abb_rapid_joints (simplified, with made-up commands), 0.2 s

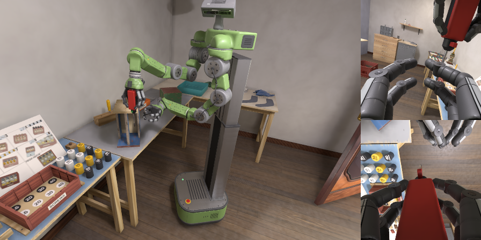R joints -41 45 47 26 133 135 22, 539 226 1209, 11 18 -98, -87 50 0, 35, tips 17 -26 145, 18 25 145, -18 26 146, -18 -23 145. L joints -41 -17 39 72 36 132 -41, 460 189 1122, 44 89 7, 87 -45 22, 11, tips 18 14 147, 18 -14 146, -18 -14 147, -18 14 146. Torso joints 834. Base. Camera 459 1170 1620, -17 -87 -47, -98 16 5
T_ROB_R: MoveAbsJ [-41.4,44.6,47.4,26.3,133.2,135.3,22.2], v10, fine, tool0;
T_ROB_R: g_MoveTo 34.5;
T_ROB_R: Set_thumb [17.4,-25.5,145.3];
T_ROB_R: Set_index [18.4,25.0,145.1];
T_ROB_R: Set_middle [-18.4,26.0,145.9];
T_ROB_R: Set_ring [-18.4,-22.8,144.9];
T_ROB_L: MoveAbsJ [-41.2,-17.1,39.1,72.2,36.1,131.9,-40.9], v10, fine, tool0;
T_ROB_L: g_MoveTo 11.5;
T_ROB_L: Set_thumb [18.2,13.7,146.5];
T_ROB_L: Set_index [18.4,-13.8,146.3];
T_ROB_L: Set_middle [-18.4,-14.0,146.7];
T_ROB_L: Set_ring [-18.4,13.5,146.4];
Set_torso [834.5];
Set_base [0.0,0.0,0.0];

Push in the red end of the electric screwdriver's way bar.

T_ROB_R: MoveAbsJ [-41.3,44.6,47.5,26.3,133.2,135.4,22.1], v10, fine, tool0;
T_ROB_R: g_MoveTo 19.6;
T_ROB_R: Set_thumb [18.4,14.4,124.3];
T_ROB_R: Set_index [18.4,-27.2,111.4];
T_ROB_R: Set_middle [-18.4,-27.6,110.6];
T_ROB_R: Set_ring [-18.4,27.1,111.5];
T_ROB_L: MoveAbsJ [-42.7,-11.7,41.9,69.3,39.5,129.3,-52.5], v300, fine, tool0;
T_ROB_L: g_MoveTo 11.7;
T_ROB_L: Set_thumb [18.2,14.0,146.3];
T_ROB_L: Set_index [18.4,-13.7,146.3];
T_ROB_L: Set_middle [-18.4,-14.5,146.4];
T_ROB_L: Set_ring [-18.4,13.8,146.5];
Set_base [-0.2,0.0,0.0];
